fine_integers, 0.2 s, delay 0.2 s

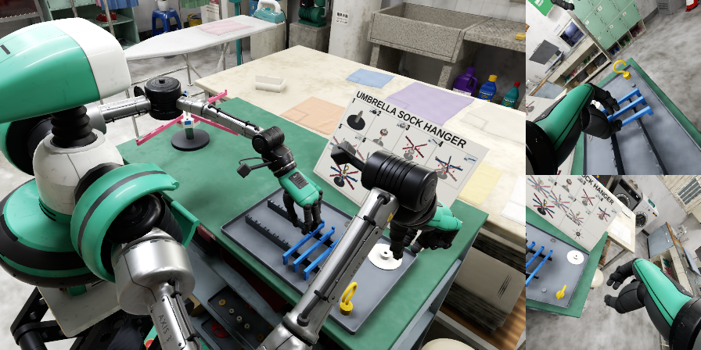R 333 -528 1132, 0 0 -100, 99 -17 0, 17, tips 15 31 125, 24 63 126, 6 63 126, -10 40 66, -21 39 60. L 399 -267 948, 0 -12 -99, -1 99 -12, 17, tips 15 -31 124, 23 -63 126, 7 -63 126, -10 -40 66, -21 -39 60. Base. Camera -106 -646 1578, 56 57 -61, 71 -70 0
33283,-52790,113199,-23993,-20272,10,1746,1498,3077,12463,2379,6298,12561,629,6349,12562,-979,4028,6610,-2105,3864,5994,39933,-26697,94836,-194,31339,-1836,1730,1511,-3070,12426,2345,-6293,12553,671,-6307,12556,-994,-4022,6585,-2110,-3904,5953,0,0,0

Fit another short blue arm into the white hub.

33291,-52707,113224,-23991,-20273,10,1763,1507,3060,12466,2377,6301,12560,627,6353,12560,-985,4032,6605,-2081,3857,6001,40058,-26964,92623,-101,31244,-1868,1737,1525,-3098,12421,2345,-6309,12557,668,-6282,12509,-1004,-3975,6523,-2078,-3894,5944,1,-2,-1
